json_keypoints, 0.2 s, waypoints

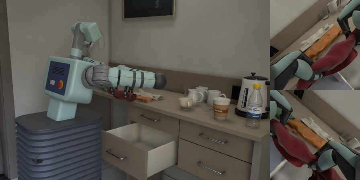R 431 -69 882, -4 16 -99, 100 -1 -4, 2, tips 11 27 105, 14 41 105, 2 42 106. L 431 65 881, -4 -16 -99, -100 0 4, 3, tips 13 -26 105, 17 -41 105, 3 -41 106. Base. Camera -674 -1306 1259, 67 71 -20, 73 -69 2
{"right": {"points": [436.3, -87.6, 1000.3, 420.4, -68.6, 882.4, 442.3, -68.8, 881.4], "thumb": [10.6, 26.7, 105.3], "index": [14.5, 40.7, 104.8], "middle": [1.6, 41.9, 105.9]}, "left": {"points": [436.5, 83.5, 999.9, 420.0, 64.8, 882.0, 442.9, 64.8, 881.0], "thumb": [12.9, -25.7, 105.5], "index": [16.5, -40.9, 105.0], "middle": [3.1, -41.4, 105.7]}, "base": [0.0, 0.0, 0.000]}

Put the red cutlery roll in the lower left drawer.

{"right": {"points": [430.3, -91.3, 982.4, 414.4, -72.5, 864.5, 434.3, -72.7, 863.5], "thumb": [14.5, 46.7, 98.9], "index": [16.5, 29.5, 100.0], "middle": [3.5, 34.6, 102.1]}, "left": {"points": [430.7, 79.5, 981.5, 414.7, 60.6, 863.7, 434.7, 60.5, 862.7], "thumb": [14.5, -46.4, 98.4], "index": [16.4, -29.4, 100.2], "middle": [4.1, -35.6, 102.6]}, "base": [0.1, -0.1, 0.000]}
